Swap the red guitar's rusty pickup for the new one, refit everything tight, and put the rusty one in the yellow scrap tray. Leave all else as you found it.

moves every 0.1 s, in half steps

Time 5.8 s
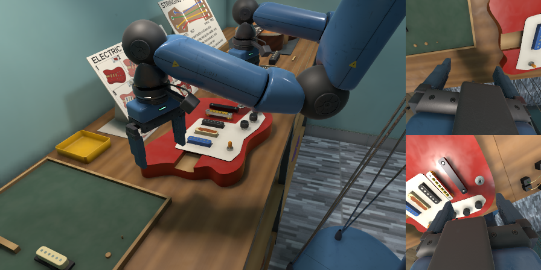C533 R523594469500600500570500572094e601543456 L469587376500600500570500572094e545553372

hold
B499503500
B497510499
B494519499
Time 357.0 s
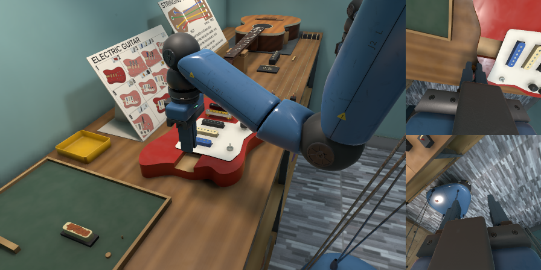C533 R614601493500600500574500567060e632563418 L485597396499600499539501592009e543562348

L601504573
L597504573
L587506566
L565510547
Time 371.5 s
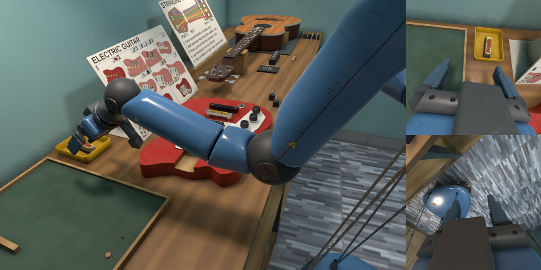C533 R614619493500600500574500567060e632581418 L416598407439569538553500585094e523574354

L511502480
hold
hold
hold
L502500499
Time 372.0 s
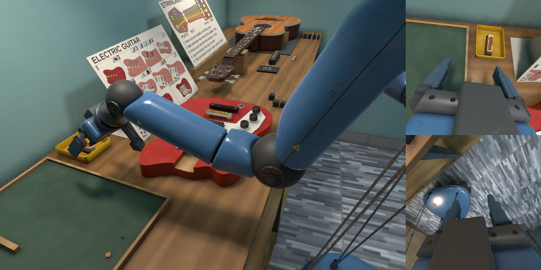C533 R614619493500600500574500567060e632581418 L417598406439569538553500585094e524575352

hold
hold
hold
hold
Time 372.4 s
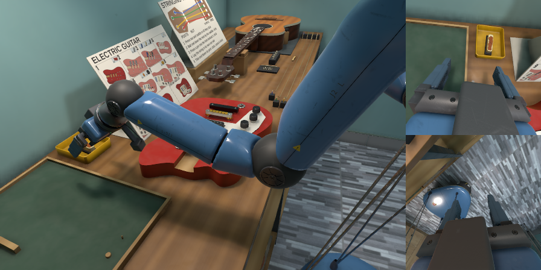C533 R614619493500600500574500567060e632581418 L417598406439569538553500585094e524575352

hold
hold
hold
hold
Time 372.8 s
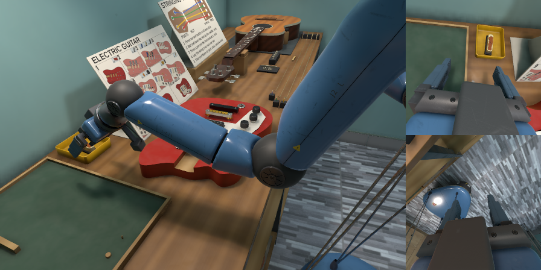C533 R614619493500600500574500567060e632581418 L417598406439570538553500585094e524575352

done
